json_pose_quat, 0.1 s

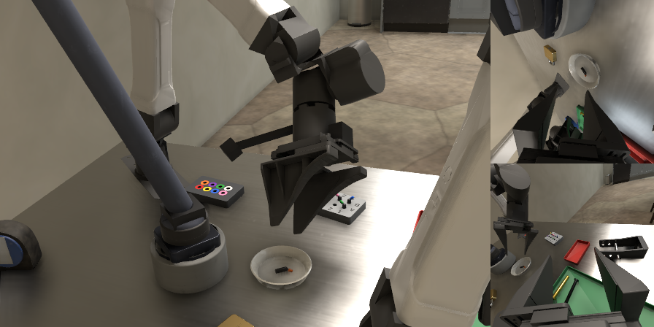R 276 -250 117, 30 92 -25, 94 -33 -9, 75. L 115 -65 67, -44 -60 -66, 76 15 -64, 49. Camera -183 -531 442, 41 79 -46, 86 -50 -8
{"right": {"position": [0.276, -0.250, 0.117], "rotation": [0.384, -0.661, -0.435, -0.477], "gripper": 0.075}, "left": {"position": [0.115, -0.065, 0.067], "rotation": [0.016, -0.508, -0.758, 0.409], "gripper": 0.049}}

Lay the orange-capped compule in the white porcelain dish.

{"right": {"position": [0.275, -0.250, 0.117]}, "left": {"position": [0.123, -0.055, 0.090], "rotation": [0.017, -0.509, -0.757, 0.410], "gripper": 0.075}}
